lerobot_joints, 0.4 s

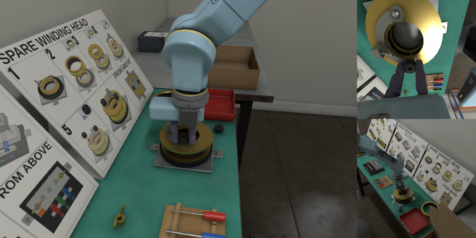R joints 71 40 45 118 -57 47 -102, 411 -272 856, 0 0 -100, -100 -5 0, 24. Torso joints 472. Camera 370 122 1171, 13 -82 -56, -99 -16 -1
{"j1.pos": 70.6, "j2.pos": 40.2, "j3.pos": 44.9, "j4.pos": 117.7, "j5.pos": -57.1, "j6.pos": 47.5, "j7.pos": -101.6, "grip.pos": 33, "t1.pos": 472.3}

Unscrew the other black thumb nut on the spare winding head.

{"j1.pos": 72.3, "j2.pos": 41.1, "j3.pos": 47.0, "j4.pos": 117.4, "j5.pos": -59.1, "j6.pos": 49.0, "j7.pos": -112.7, "grip.pos": 0, "t1.pos": 472.1}
